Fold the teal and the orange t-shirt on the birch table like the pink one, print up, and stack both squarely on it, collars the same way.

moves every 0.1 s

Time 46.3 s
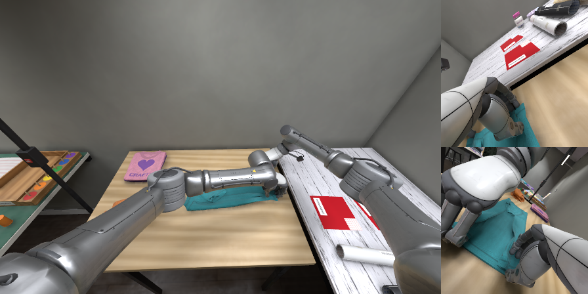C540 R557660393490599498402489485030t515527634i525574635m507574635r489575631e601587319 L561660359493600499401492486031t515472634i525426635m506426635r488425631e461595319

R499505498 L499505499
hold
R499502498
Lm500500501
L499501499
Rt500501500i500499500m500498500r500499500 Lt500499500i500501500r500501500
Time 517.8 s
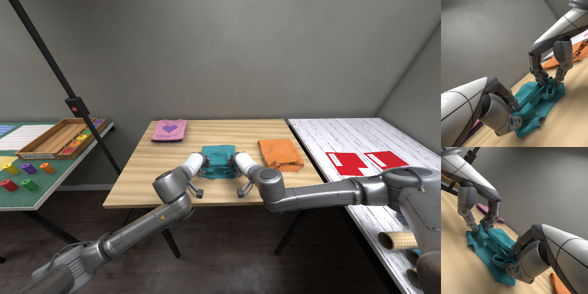C540 R514627369479587546464450579014t516535634i525566635m506566635r488567632e619581311 L483626368517587547470550418010t517462633i525436635m507435635r489437631e400628276

R500500497t499496500i500504500m500504500r500504500 L500500497t499507500i500494500m500495500r500493500
R499501493499500499500 L500502493499500500500t499505500i500495500
R499502490498500499500 L500502490498500500500
R500501489498500499500i500501500 L500502489498500501500m500499500
R501501489498501499500e501497501 L500501489498500501500
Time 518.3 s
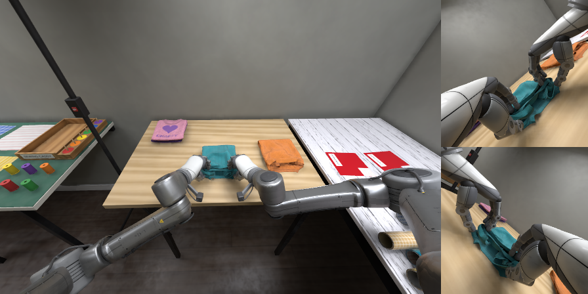C540 R514628366480588544464452580023t515531634i525570635m506570635r488571632e619582310 L483627365517588545470548418024t515470634i525430635m507430635r489429631e400629275

R500501489498500499500 L500500489497500501500
R499500490497500499500t500499500i500501500m500501500r500501500 L500499490497500501500i500499500m500499500r500499500
R500498490496500498500 L500498490497500502500
R500497489496500498500t500498500i500501500m500502500r500502500 L500497489496500502500t500501500i500498500m500498500r500498500
R500495490496500498500i500501500 L500495490496500501500r500499500
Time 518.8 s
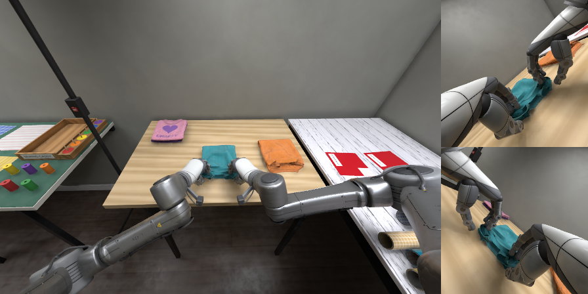C540 R514628361483590539463457583025t515530634i525571635m506571635r488572632e620580311 L483628359514590540469543415025t515470634i525429635m507429635r489428631e399628275

R499492492496500498500i500501500m500502500 L500492492495500502500t500502500r500499500
R500489496495500498500t500498500i500502500m500502500r500502500 L500490496495500502500t500502500i500498500m500498500r500499500
R500487500495500498500 L499488500495500502500e500488520
R500484504495501497500t500497500i500503500m500502500r500503500 L499484504494499502500t500503500i500497500m500497500r500497500
R500482506494501497500t500499500i500501500r500501500e497473511 L499481506494499502500t500502500i500499500m500499500r500498500
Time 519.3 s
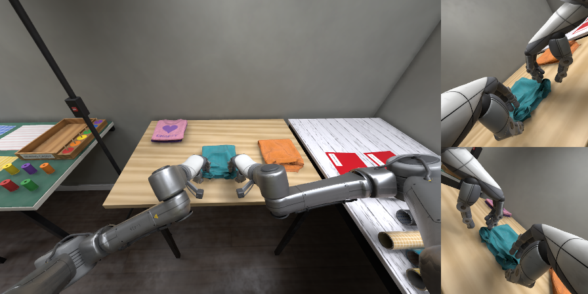C540 R514623358486594531462466586030t515527634i525574635m507574635r488575632e619572315 L483623357511594532468534411030t515472634i525426635m507426635r489426631e400624283

R500481508494501497500t500497500i500503500m500503500r500503500e496471511 L500481508494500502500t500503500i500497500m500497500r500497500
R500482510494501497500t500499500i500501500m500501500r500501499 L500482510494500503500i500499500m500499500
R499486511494501498500t499496500i500504500m500503500r500504499 L499486512494499503500t499504500i500497500m500497500r500497500
R499491512495500498500t500499500i500501500m500501500r500501500 L499491512494499502500t500502500i500499500m500499500r500499500
R499495514496500498500t499496500i500504500m500504500r500504500 L500495514495499501500t499504500i500496500m500496500r500496500
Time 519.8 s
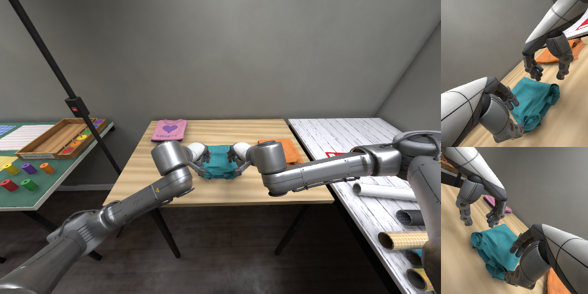C540 R514615363491598520462478590038t514524634i525578636m507577635r488578631e616560319 L482615362507598520468521408038t514477634i525422635m507422635r489422631e403616296

R499497516496501498500t500499500i500501500m500501500r500501500 L500498516496499501500t500501500i500499500m500499500r500499500
R499498519496501498500t499496500i500504500m500504500r500504500 L499499518497500502500t499504500i500496500m500496500r500496500
R499499520496500499500t500499500i500501500m500501500r500501500e491490507 L499499520497500502500t500501500i500499500m500499500r500499500
R499499521497500499500t499496500i500504500m500504500r500504500e491489507 L500499521497499501500t499504500i500496500m500496500r500496500
R499498520497500498500t500499500i500501500m500501500r500501500 L500498520497499501500t500501500i500499500m500499500r500499500
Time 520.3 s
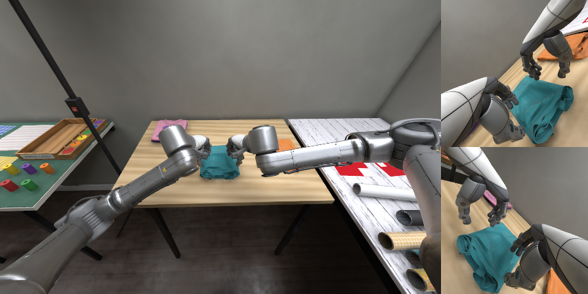C540 R514615375495599511462488592045t514520634i525582636m507582635r488582631e612554323 L482615373504599512469512406046t513480634i525418635m507418635r489418631e406610303

R499498519497501498500t499496500i500504500m500504500r500504500 L500499519497500501500t499504500i500496500m500496500r500496500
R499498518497501499500t500499500i500501500m500501500r500501500 L499498518497500501500t500501500i500499500m500499500r500499500
R499499516497500499500t499496500i500504500m500504500r500504500 L499498516497499501500t499504500i500496500m500496500r500496500
R499498514498500499500t500499500i500501500m500501500r500501500 L500499513497499501500t500501500i500499500m500499500r500499500
R499499511498501499500t499496500i500504500m500504500r500504500 L500499511498500501500t499504500i500496500m500496500r500496500
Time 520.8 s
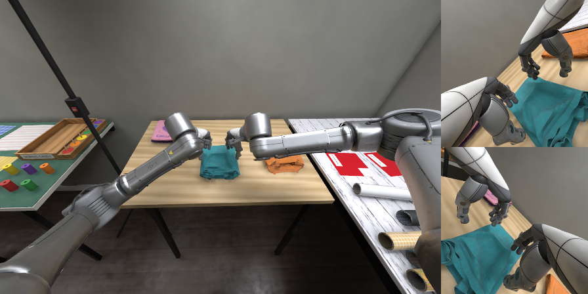C540 R514615383498600505462494592053t513517634i525586636m507586635r488586631e607550326 L482615382502600505469506405054t513484634i525414635m507414635r489414631e410605309

R499499508498501499500t500499500i500501500m500501500r500501500 L500500509498500501500t500501500i500499500m500499500r500499500
R499501507499500499500t499496500i500504500m500504500r500504500 L500502507t499504500i500496500m500496500r500496500
R499505506499500499500t500498500i500501500m500501500r500501500 L501504506499500500500t500501500i500499500m500499500r500499500
R498508505t499495500i500504500m500504500r501504500 L501507505499500500500t499504500i500496500m500496500r500496500
R498509504499500500500t500498500i500501500m500501500r501501500 L501509504t500502500i500498500m500498500r500498500
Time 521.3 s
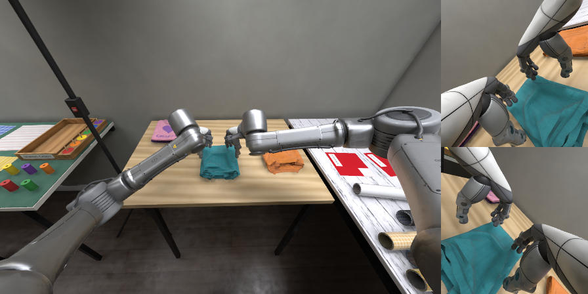C540 R513617388499600502463498593062t512512634i525590636m507590635r488590631e604551327 L482617387501600501469501405061t512488634i525410636m507410635r489410631e412603311

R499510504t499496500i500504500m500504500r500504500 L501510503499500501500t499504500i500496500m500496500r500496500
R499509503499500499500 L500509503
L500505502
Rt500499499
hold
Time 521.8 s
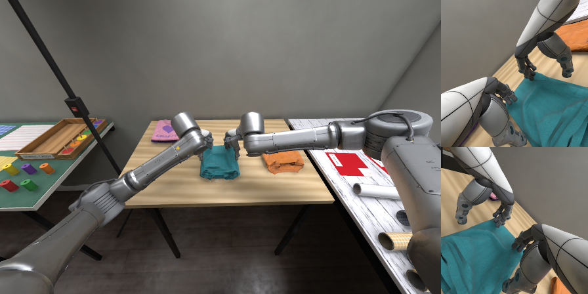C540 R513621390500600500463500593069t512508634i525593636m507593635r488594631e602553328 L482621389500600500469500405069t512492634i525407636m507406635r489406631e413604310

R500499499
hold
L500499499
hold
R500500499t500501500i500499500m500499500r500499500 L500500499i500501500m499501500r500501500
R499504499 L500503499
R499508499t500503500m500498500r500498500 L501507499t500495500i500504500m500502500r500503500
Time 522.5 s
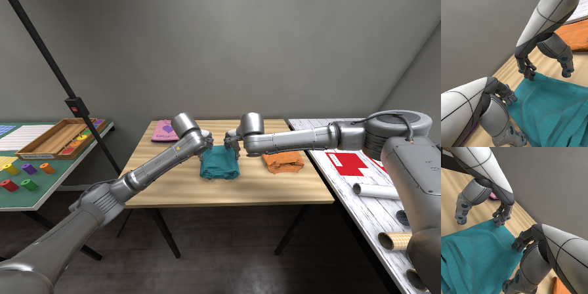C540 R512622390500600500463500593068t512509634i525593636m507593635r488593631e602553328 L482622389500600500469500405068t512492634i525407636m506407635r489407631e413605310

R499511499m500499500r500496500e497506501 L501511499500499500500t500499499i500503500m500503500
R499513499500501500500t500507500i500497500m500498500r500494500e495508502 L501513499t500498499i500504500m500504500r500504500
R498513499t500502500i500499500r500499500e496510501 L501514499t500501500i500501500m500501500
R498513498t500503500i500496500m500495500r500498500e496510501 L501514499t500494500i500504500m500502500r500503500
R499512499t500503500i500499500m500499500r500497500 L501512499500499500500t500498500i500502500
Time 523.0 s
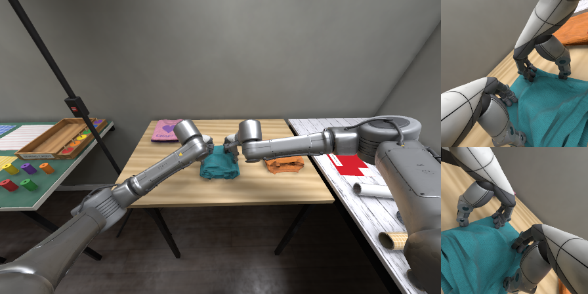C540 R512628390500600500463500593061t513513634i525591636m507590635r489589631e600557329 L483628389500600500470500405062t512489634i525411636m506410635r489411631e414608308

R499509498500501500500t501510500i500495500m500498500r500496500 L501508498t500498500m500501500r500503500
R500504494t501517498i499491499m500496499r500497500 L500504494t500492500i500505500m500504500r500505500
R500501490t501516498i499490499m500494499r500497500 L500501490t501485498i499509499m500505499r500506500
R500500488t500509498m500494499r500495500 L500500488t501484498i499510499m500506499r500505500
R500500487t499502500i500496500m500495500r500494500 L500500487t500491498i500507499m500506499r500506500
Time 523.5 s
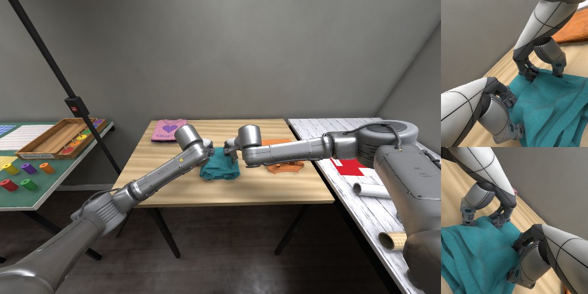C540 R512631387500600500464500593036t515530632i524581635m507584634r489584631e601560328 L484631386500600500471500404042t514476633i524420635m506415635r489417631e413610306

R500500487t499498501r500494500 L500499487t499498500m500505500r500507500e495501496
R500499486t499497501 L500500486t499502501r500506500
R500500484500500500500t499497501r500497500 L500500484t499503501m500502500r500505500
R500500482m500499501r500497500 L500499482i500500501m500502501
R501499481t499498501 L500499482t499502501r500502500
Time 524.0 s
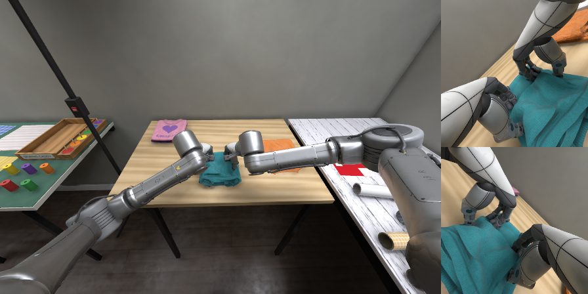C540 R512632379500600501464500593036t515528633i524579635m507580635r489576631e604561326 L484632377500600500471500404035t515474633i525424635m506421635r489426631e411613303

R501500481 L500500481r500502500
R500500480m500499500r500499500e504500498 L501500480i500501500m500502500r500502500
R500500479r500499500 L501500479i500502500r500503500
R500500479m500499500 L500500479t500499500m500502500
R501500479r500499500 L500499479
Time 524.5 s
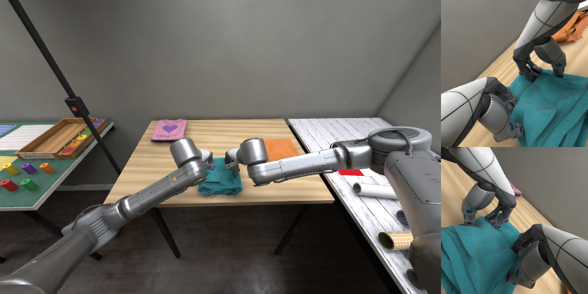C540 R512631368500600501464499593037t515526634i524579635m507579635r489574631e607562325 L484631367500600501471500404035t514475634i525426635m506423635r489429631e409616298

R501500480 L500500480m500502500r500501500
R500500480 L500500480i500501500r500501500
R500500481 L500499482
R500500483 L500500483t500499500r500501500
R500500484e502500499 L501500484i500501500m500501500r500501500
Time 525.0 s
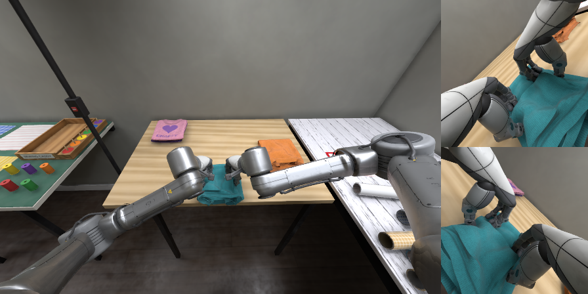C540 R513631359500600501464499593037t515526634i524579635m507579635r489574631e609564323 L484631358500600500471500404033t514475634i525426635m506425636r489430631e408620294

R500500485e502500499 L500500485
R500500487e502501499 L500500486r500501500
R500500487 L500500488t500499500i500501500m500502500
R500500488 L500500489
R500500490 L500500490r500501500
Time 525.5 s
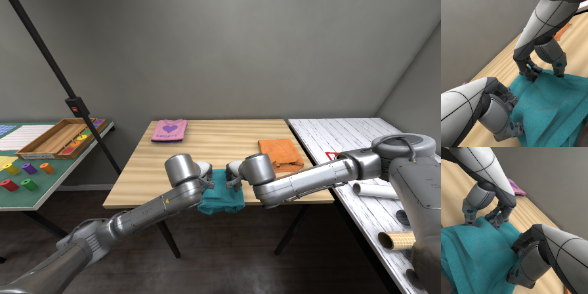C540 R513632351500600500464500593037t515526634i524579635m507579635r489574631e610565322 L485632350500600500471500404031t515474634i525427636m506426636r489431632e407622291

R500500494 L500499493t500499500i500501500
Lr500501500
Lt500499500
L500500500t500499500i500502500m500501500r500501500
hold
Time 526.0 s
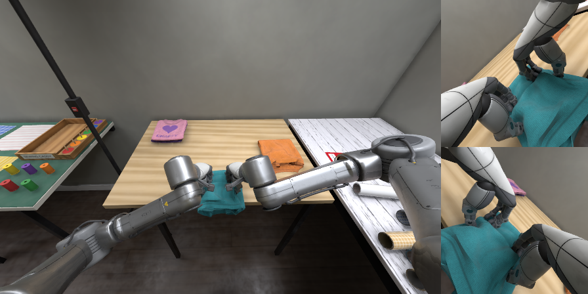C540 R513632350500600500464500593037t515526634i524579635m507579635r489574631e610566322 L485632349500600500471500404030t515473634i525428636m506426636r489433632e407622291

Lt500498500m500502500r500501500
hold
Lr500501500
Lt500498500i500502500r500502500
Lm500502500
hold
Lt500498499i500502499r500501500
Lm500502499
Lt500498500
Li500501500
hold
hold
Lr500501500
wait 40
Li500501500m500501500
Rt500498500i501501501m500501500r500502500 Lt500501499i500498500m500498500r500497500
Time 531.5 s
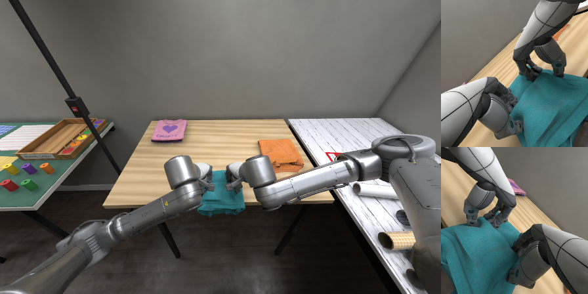C540 R513632350500600500464500593037t515526634i524579635m507579635r489574631e610565322 L485631349500600500471500404024t515470635i525431635m506430635r489436632e407622291

Rt499493500i501505501m500505500r500508500 Lt499508500i500490501m500490501r500486501
Rt498489500i500509500m500508500r500513500 Lt498514499i500483500m500484500r500481500
Rt498490500i500509500m500508500r500512500 Lt498514500i500484500m500485500
Ri500507500m500506500 Li500488499m500488500r500489499
Ri500505500m500504500 Li500492499m500493500r500492499
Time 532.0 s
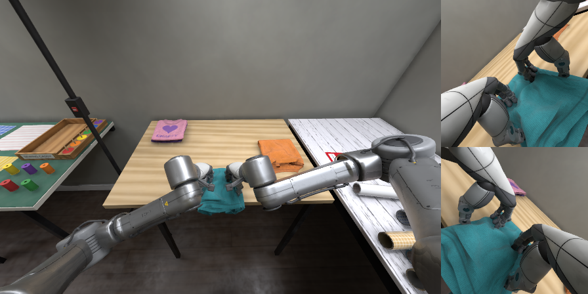C540 R513632350500600500464500593057t513514634i525588636m507588635r489588631e610565322 L485632349500600500471500404057t513485634i525412635m506412635r489416632e407622291

Rm500503500 Lm500495500
Li500498500m500498500r500499500
Rt500498500i500503500m499503500r500502500 Lt500502500i500497500m500497500r500498500
L500499499i500498500m500498500
Ri501502500
R500499499m500501500 Li500500501m501500500
Lt500497500i500502501r500501500
Lt500492499i500505500m500502500r500503500
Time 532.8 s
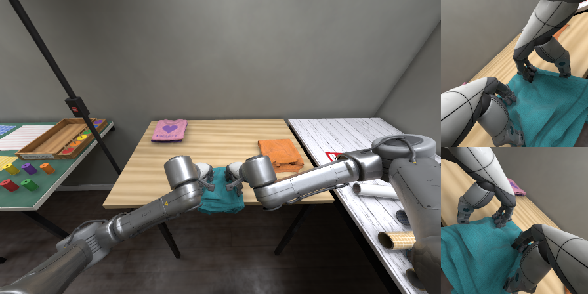C540 R513632350500600500464500593064t512512634i525592635m506592635r489590631e610565322 L485631349500600500471500404063t512487634i525408636m507407635r489410631e407622291

Ri500499500m501499501 Lt501486499i500508500m499504500
Lt501485498i500510499m499505499r500503500
Rm500499500 Lt500492500m500505500r500505500
Lt499498500m500505500r500506500
R500496499i500499500 L499496499t499502500i500502500r500506500
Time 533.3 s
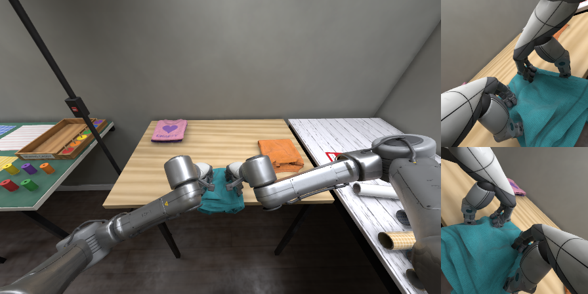C540 R513631350500600500464500593063t512512634i525591635m506591635r489590631e610565322 L485631349500600500471500404041t515473633i525418635m506415635r489418631e407622291

R500491499501500500500 L499491499501500499500t499502500m500503500r500505500
R501486499502500501500m500499500 L498486499502500499500e497494506
R502483498502500501500 L498482498t499502500
R502481499502500501500 L498481498502500500500t499506501i500499501m500501501r500498500
R502481499 L498481499502500499500t499509501i500495501m500498501r500492500
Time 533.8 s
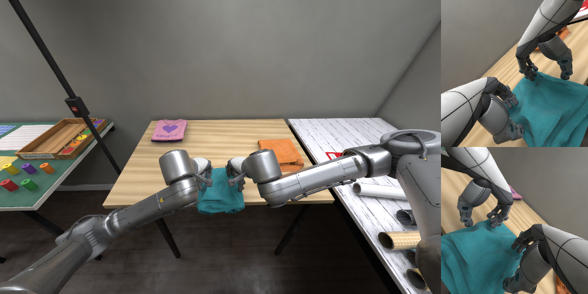C540 R514624350499600503464497593062t512512634i525590635m506590635r489590631e612562322 L484624349501600503471503404043t514477634i525419635m506417635r489421631e406619294

R502483499502500500500e503487500 L498483499502500499500t498510500i500492500m500494500r500489500
R501486499 L498486499t499508500i500493500m500493500r500491500
R500491499 L498491499501500500500
R500496499 Li500498500
L500499499
hold
